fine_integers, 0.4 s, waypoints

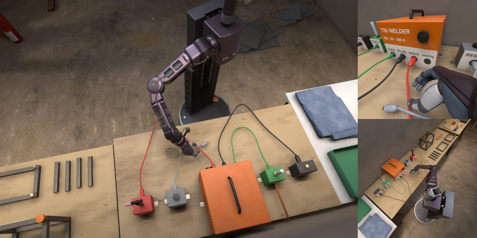R 423 -416 931, 5 65 -76, 94 -28 -17, 25, tips 12 20 104, 20 58 105, 5 58 106, -9 33 55, -18 33 50. Base. Camera 721 -673 2123, -39 20 -90, 52 85 -3
42285,-41558,93084,-20757,-14505,-5977,2532,1241,2024,10429,2025,5826,10542,486,5806,10558,-857,3349,5513,-1820,3298,5031,0,0,0

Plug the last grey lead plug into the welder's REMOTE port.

40384,-41114,91577,-17657,-19639,-8375,2531,1316,1975,10437,2041,5884,10600,483,5812,10555,-863,3349,5456,-1799,3308,5037,0,6,-1
